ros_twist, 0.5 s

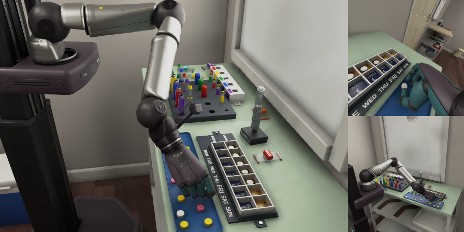R 522 -296 11, 32 13 -94, 50 -87 5, 13, tips 18 27 106, 18 67 107, 7 44 74, -10 40 66, -21 39 60. Base. Camera 494 -868 571, -7 86 -51, 100 8 -1

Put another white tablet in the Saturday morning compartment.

twist: {linear: {x: -0.001, y: 0.001, z: -0.004}, angular: {x: 0.00, y: -0.01, z: -0.02}}
gripper: {position: 0.012}
thumb: {thumb_x: 0.002, thumb_y: 0.005, thumb_z: 0.001}
index: {index_x: 0.000, index_y: -0.005, index_z: 0.000}
middle: {middle_x: 0.000, middle_y: 0.000, middle_z: 0.000}
ring: {ring_x: 0.000, ring_y: 0.000, ring_z: 0.000}
little: {little_x: 0.000, little_y: 0.000, little_z: 0.000}
cmd_vel: {linear: {x: 0.000, y: 0.000}, angular: {z: 0.000}}
